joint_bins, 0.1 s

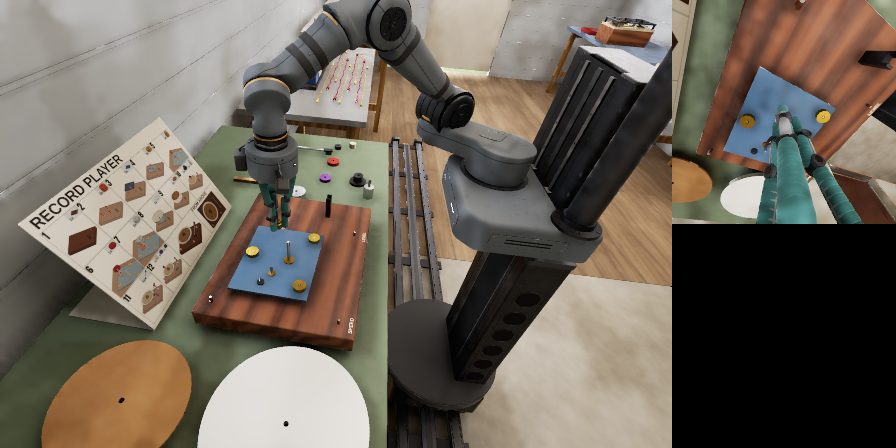R joints 33 -67 41 83 -18 66 37, 544 153 134, -1 -1 -100, -36 -93 1, 16. Torso joints 743. Base. Camera 370 729 651, 5 -75 -66, -99 -12 6

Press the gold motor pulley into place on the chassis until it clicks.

115 136 133 117 125 136 125 1 128 128 128 128
